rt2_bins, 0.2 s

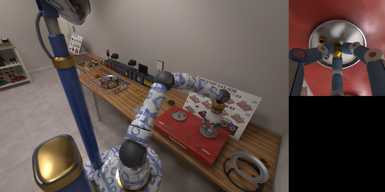R 572 -68 86, 1 0 -100, -87 49 -1, 14, tips 0 -14 146, 13 8 147, -13 8 148. Base. Camera -115 -292 731, 51 65 -56, 79 -61 1

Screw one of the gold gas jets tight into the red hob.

0 128 128 128 128 128 128 211 128 124 128 132 130 128 124 130 128 128 128 128
